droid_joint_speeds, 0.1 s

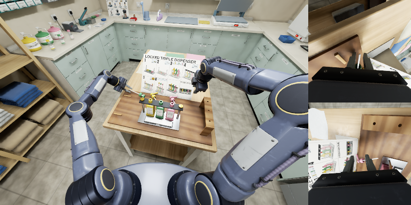R joints -9 22 -5 90 -27 51 106, 557 -245 205, 36 -4 -93, -93 2 -36, 34. L joints 27 78 66 35 -47 73 -127, 716 210 40, 22 -59 -78, 75 -41 52, 22. Torso joints 523. Base. Camera 51 1 673, 64 1 -77, 1 -100 0

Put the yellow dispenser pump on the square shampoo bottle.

[0.00, 0.00, 0.00, 0.00, 0.00, 0.00, 0.00, 0.69, 0.04, -0.05, 0.00, 0.07, 0.01, 0.01, 0.03, 0.80, 0.000, 0.000, 0.000, 0.00]
